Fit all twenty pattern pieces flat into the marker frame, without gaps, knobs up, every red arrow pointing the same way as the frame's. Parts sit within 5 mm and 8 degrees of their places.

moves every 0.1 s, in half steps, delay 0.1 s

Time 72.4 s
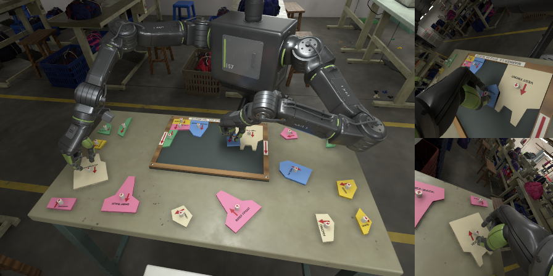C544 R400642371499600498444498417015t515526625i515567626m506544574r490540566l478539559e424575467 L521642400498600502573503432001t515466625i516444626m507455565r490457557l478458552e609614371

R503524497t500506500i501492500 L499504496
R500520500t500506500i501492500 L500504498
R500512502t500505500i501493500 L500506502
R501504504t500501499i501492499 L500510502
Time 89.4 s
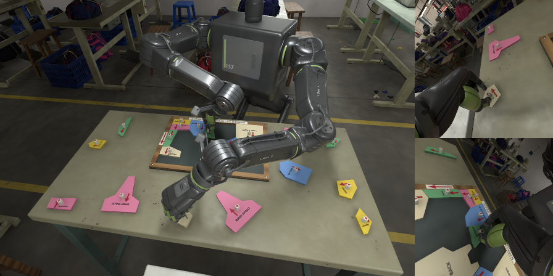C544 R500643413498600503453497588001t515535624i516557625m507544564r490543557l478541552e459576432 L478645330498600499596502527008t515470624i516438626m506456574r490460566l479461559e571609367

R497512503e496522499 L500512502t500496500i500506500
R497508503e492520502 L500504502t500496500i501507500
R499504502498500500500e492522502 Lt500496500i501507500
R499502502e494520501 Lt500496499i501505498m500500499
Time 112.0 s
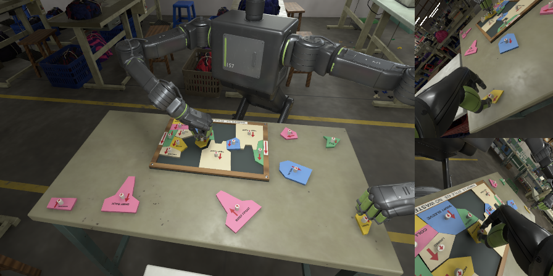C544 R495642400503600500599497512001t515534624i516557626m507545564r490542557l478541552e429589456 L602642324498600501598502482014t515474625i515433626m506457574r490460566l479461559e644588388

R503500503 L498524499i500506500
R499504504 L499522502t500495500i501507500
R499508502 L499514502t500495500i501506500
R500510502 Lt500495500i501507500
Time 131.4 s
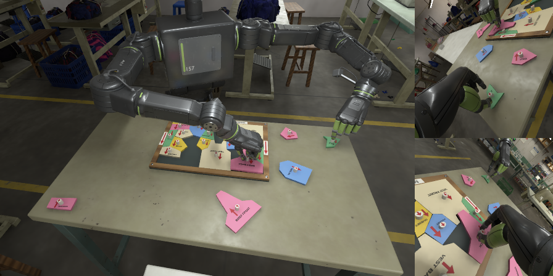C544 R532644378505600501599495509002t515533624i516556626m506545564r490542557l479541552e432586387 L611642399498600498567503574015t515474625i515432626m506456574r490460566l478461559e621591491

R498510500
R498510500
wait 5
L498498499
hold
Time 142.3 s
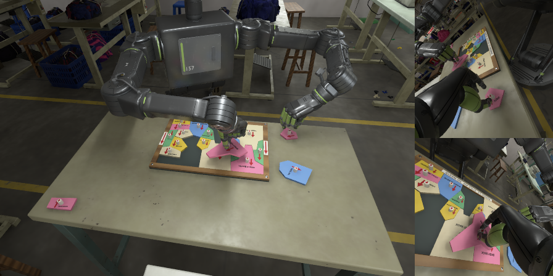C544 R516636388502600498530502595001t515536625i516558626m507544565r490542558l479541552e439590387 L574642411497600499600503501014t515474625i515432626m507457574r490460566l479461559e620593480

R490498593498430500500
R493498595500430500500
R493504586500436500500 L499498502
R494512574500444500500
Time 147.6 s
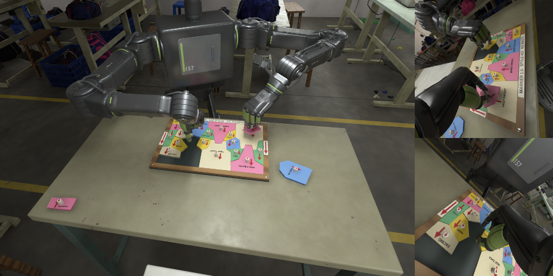C544 R480638399502600503509497600015t515526625i515568625m506544571r490541565l478540558e410592392 L535636408498600499588502548001t515465625i516442626m507455564r490458557l478459552e616590467

R379498427500564502500m500500502 L419498495500470500500
R379498427500564502500l501500501e413488563 L420500495500468500500
R379498427498566500500l501500501 L419500495500468500500
R381498428498566500500m500500501 L421498497500470500500e436494417
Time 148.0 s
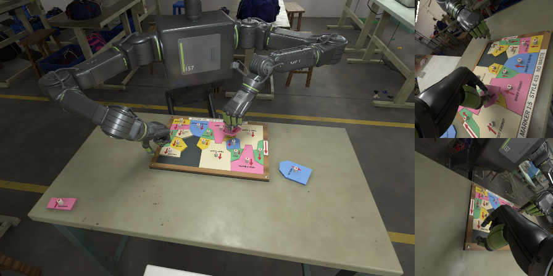C544 R454638382502600503556496583015t515526625i515568625m506544574r490540566l478539559e385591406 L517636407498600498574502567001t515465625i516442626m507455564r490458557l478459552e608589452

R379498429499566502500 L421496497500468500500
R383498428500564502500 L421498497500468500500
R383498428500564502500 L420498495498470500500
R381500428499564502500 L423500496498470500500
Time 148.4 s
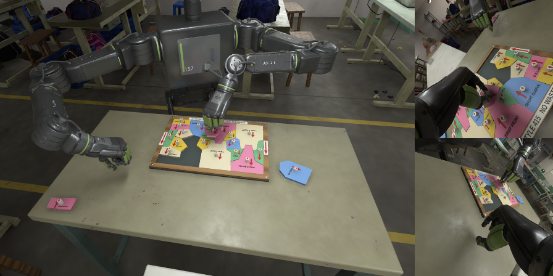C544 R428638365503600502589497546015t515526625i515568625m506544574r490540566l479539560e374590417 L500636406499600498557502582001t515465625i516442626m507455564r490458557l478459552e592588434

R384504430499564502500 L434508498500474500500
R386506431498564500500 L446516499500478500500
R400510438498556500500 L467524500500486500500
R422510451499544502500 L484526502500494500500
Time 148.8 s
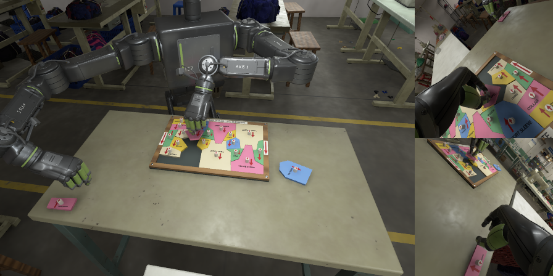C544 R402640349504600500600496498015t515526625i515568625m506544574r490540566l479539560e372590420 L484638405499600498540502592001t515465625i516442626m507455564r490458557l478459552e573590422

R455506468499530502500 L496516501
R480502484499514502500 L500504502
R494498493499504502500
hold
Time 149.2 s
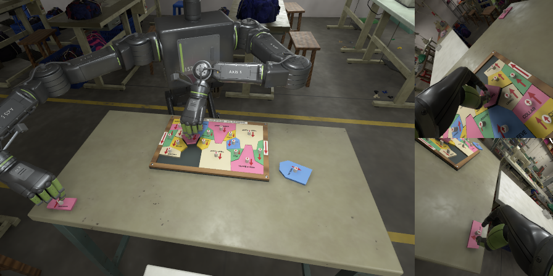C544 R390642341503600500597497475015t515526625i515568625m506544574r490540566l479539560e374591417 L482642404499600498537502593001t515465625i516442626m507455564r490458557l478459552e570593421

hold
hold
R503498503500500500500
hold
L505498503
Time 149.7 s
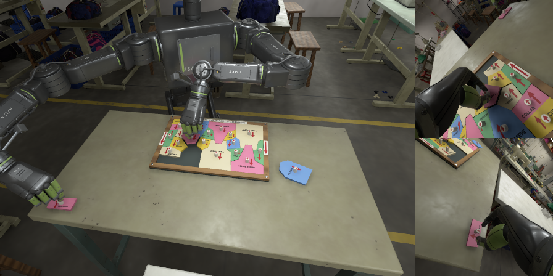C544 R389642340503600499597497474015t515526625i515568625m506544574r490540566l479539560e374591417 L482642405499600498538502593001t515465625i516442626m507455564r490458557l478459552e570593421

hold
hold
R502496501
hold
hold
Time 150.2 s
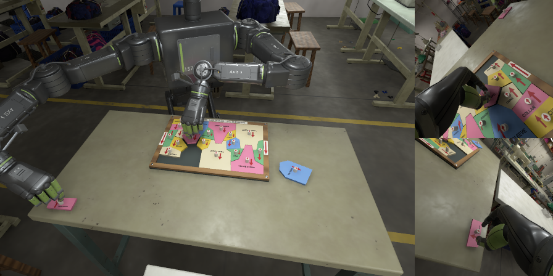C544 R389642340503600499597497474015t515526625i515568625m506544574r490540566l479539560e374591417 L482642405499600498538502593001t515465625i516442626m507455564r490458557l478459552e571593421

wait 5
R505496505
hold
hold
R500496502
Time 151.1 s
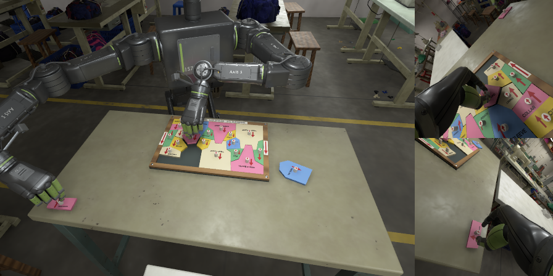C544 R390642341503600499597497474015t515526625i515568625m506544574r490540566l479539560e374591417 L482642405499600498538502593001t515465625i516442626m507455564r490458557l478459552e571593421

hold
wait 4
R505508503t500506500i500495500 L500500502498496500500
R507518502 L500502500496492501500
R507522502i500495500 L500504502
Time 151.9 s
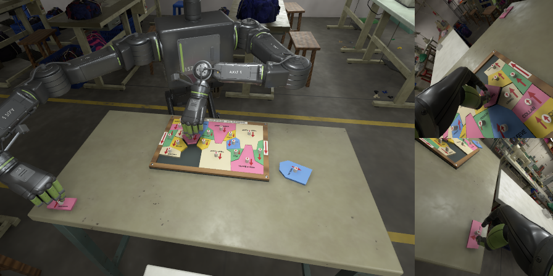C544 R390643341503600499597497474011t515529625i515566625m506544574r490540566l479539560e374591417 L482642405499600497536503593001t515465625i516442626m507455564r490458557l478459552e570593421

R504520501t500505500i501495500 L500504502
R502512501t500505500i501495500 L500508502
Rt500505500i501495500 L500510502
Rt500505500i500495500 L502510501
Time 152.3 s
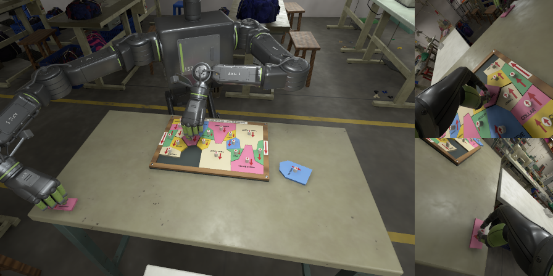C544 R391647340503600500597497474002t515535625i516560626m506544574r490540566l479539560e374593417 L482644404499600496534504594001t515465625i516442626m507455564r490458557l478459552e569594421

Rt500503499i500497499 L503508503
R500498502t501507497i501493497m500500497r500501498l500500498 L503506503
Rr500500497
Rt500509498i501492498m500500497l501500497
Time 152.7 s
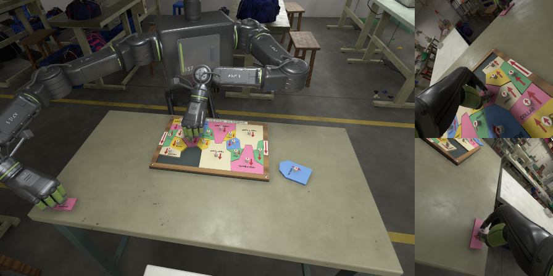C544 R391647340503600499597497474001t515536624i516558625m506544573r490541565l479540559e374593417 L482646405498600496534504594001t515465625i516442626m507455564r490458557l478459552e570596421

Rt500509498m500500497r500500497
Rm500500497r500500497l501501498
Rm500500497l500500498
R501494504m500500497r500500497l500500498 Lt502494498i501506498
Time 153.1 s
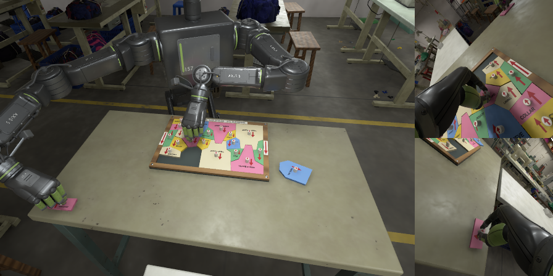C544 R391647340503600499597497474000t515536625i516558626m507544569r490540561l479540556e374593417 L482646405498600496534504594001t515465625i516442626m507455564r490458557l478459552e570596421

R503480503 Lt500498499i500502499
R505462505500496500500m500500497r500501498l500501498e500482500 Lt500501500i500499500
R517448510500482500500 Lt500503500i500497500
R531444519500466500500 L502496501502500500500t500505500i499495500
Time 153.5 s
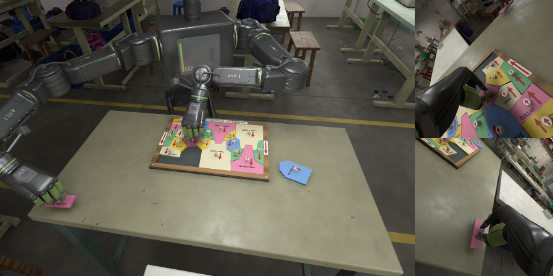C544 R391642341503600500597497477000t515536625i516558626m507544566r490541559l479540553e374591417 L482646405499600496534504594003t515466625i516441626m507455564r490458557l478459552e570596421

R547462525500448500500m500500499r500501499l500501499 L502480501t500509500i499490500m500499503r500501504l500501503
R557482531500436500500 L508462500500496502500t500507500i499493500m500501507e504472499
R562494532500430500500 L533464490500488500500t500504500m500500505
R562498534502430500500 L562472474500478500500r500500502l501502503
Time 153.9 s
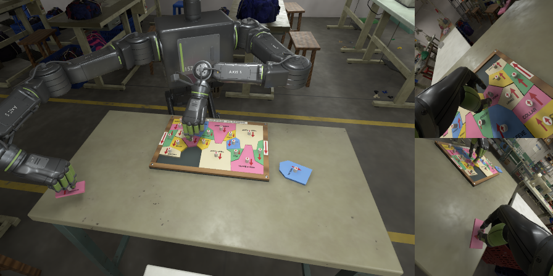C544 R402636346503600500598497518000t515536625i516558626m507544565r490542558l478542552e378589413 L484641404498600497532503595015t515474625i515433626m507456569r490459561l478460555e570593421

R562498534502430501500 L592484463500466500500m499500502r500500502l501502503
R562498534500430502500 L614492453500458500500t500499500
R562496534500430500500 L621496449500456500500r500500502l500500502e572496542
R560496535502430500500 L623498449500456500500m500500502r500500502e564496544
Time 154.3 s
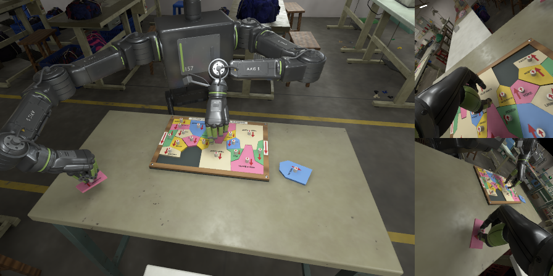C544 R415636353502600501576498565000t515536625i516558626m507544565r490542558l478542552e384589407 L505639395499600497506503600015t515474625i515432626m506456571r490459563l479462558e583591427

R562498534502430500500 L623498447500454498500m500500502e558492541
R562498532500432500500 L621498447500454498500m500500502r500500502l500499501
R562496532500432500500e535464475 L621498449500454500500m500500502r500501501e522500521
R562496532500430500500e539442476 L623498449500456500500r500501501e535500533
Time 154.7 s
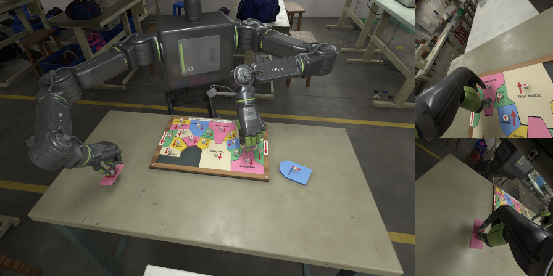C544 R428636361501600502532498595000t515536625i516558626m507544565r490542558l478542552e390589402 L531639382500600498472502596014t515473625i515432626m506456573r490459565l478461559e595590437

R560496535500430500500e544448477 L623504449500456500500e526504531
R562498534502432500500e548454478 L619508450498456499500e519504520
R562498534502432501500e554452478 L605512458500460498500e513504509
R560496533500432500500e557450482 L584510465500468498500
